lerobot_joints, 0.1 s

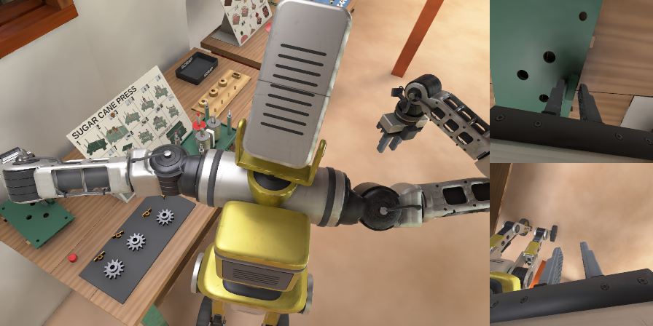R joints 131 77 -113 123 -73 100 20, 331 -320 307, 0 0 -100, 43 -90 0, 30. L joints 90 109 -127 62 -70 57 11, 101 717 41, 0 0 -100, 90 -43 0, 24. Torso joints 455. Base. Camera -333 17 975, 61 7 -79, 17 -98 5
{"right_j1.pos": 131.2, "right_j2.pos": 77.1, "right_j3.pos": -112.7, "right_j4.pos": 123.1, "right_j5.pos": -73.3, "right_j6.pos": 99.8, "right_j7.pos": 19.9, "right_grip.pos": 27, "left_j1.pos": 89.6, "left_j2.pos": 109.0, "left_j3.pos": -127.4, "left_j4.pos": 62.0, "left_j5.pos": -69.7, "left_j6.pos": 57.2, "left_j7.pos": 11.3, "left_grip.pos": 22, "t1.pos": 455.1, "forward.pos": 0.0, "left.pos": 0.0, "turn_left.pos": 0.0}

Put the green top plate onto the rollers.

{"right_j1.pos": 131.2, "right_j2.pos": 77.1, "right_j3.pos": -112.7, "right_j4.pos": 123.1, "right_j5.pos": -73.3, "right_j6.pos": 99.8, "right_j7.pos": 19.9, "right_grip.pos": 27, "left_j1.pos": 90.2, "left_j2.pos": 108.5, "left_j3.pos": -129.0, "left_j4.pos": 61.4, "left_j5.pos": -68.8, "left_j6.pos": 56.3, "left_j7.pos": 10.9, "left_grip.pos": 22, "t1.pos": 455.1, "forward.pos": 0.0, "left.pos": -0.1, "turn_left.pos": 0.0}
